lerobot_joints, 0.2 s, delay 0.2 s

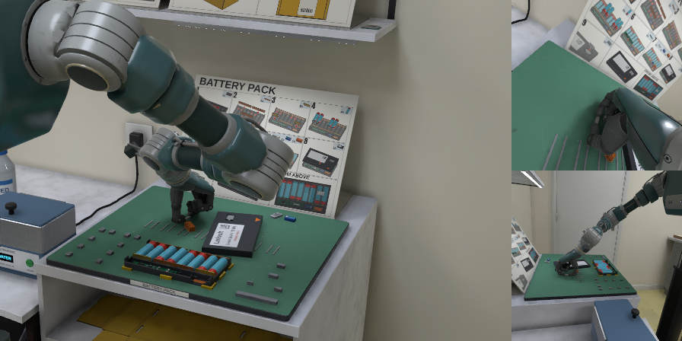R joints 45 30 -78 92 14 -72 82, 548 -57 9, 0 0 -100, 98 -19 0, 7, tips 18 30 107, 18 62 108, 6 43 74, -10 40 66, -21 39 60. Torso joints 835. Base. Camera -780 -726 677, 88 34 -34, 37 -93 4
{"j1.pos": 44.9, "j2.pos": 29.9, "j3.pos": -77.8, "j4.pos": 92.3, "j5.pos": 13.8, "j6.pos": -71.8, "j7.pos": 82.1, "grip.pos": 8, "thumb_x.pos": 17.8, "thumb_y.pos": 30.0, "thumb_z.pos": 106.8, "index_x.pos": 18.3, "index_y.pos": 61.5, "index_z.pos": 108.3, "middle_x.pos": 6.2, "middle_y.pos": 43.3, "middle_z.pos": 74.0, "ring_x.pos": -10.0, "ring_y.pos": 40.1, "ring_z.pos": 66.1, "little_x.pos": -21.5, "little_y.pos": 39.1, "little_z.pos": 59.8, "t1.pos": 835.4, "forward.pos": 0.0, "left.pos": 0.0, "turn_left.pos": 0.0}

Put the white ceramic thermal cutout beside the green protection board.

{"j1.pos": 44.9, "j2.pos": 29.9, "j3.pos": -77.8, "j4.pos": 92.3, "j5.pos": 13.8, "j6.pos": -71.8, "j7.pos": 82.1, "grip.pos": 0, "thumb_x.pos": 17.6, "thumb_y.pos": 33.5, "thumb_z.pos": 104.7, "index_x.pos": 18.3, "index_y.pos": 57.3, "index_z.pos": 106.2, "middle_x.pos": 6.1, "middle_y.pos": 43.3, "middle_z.pos": 71.0, "ring_x.pos": -10.0, "ring_y.pos": 40.2, "ring_z.pos": 63.1, "little_x.pos": -20.5, "little_y.pos": 39.1, "little_z.pos": 56.8, "t1.pos": 835.4, "forward.pos": -0.1, "left.pos": -0.1, "turn_left.pos": 0.0}
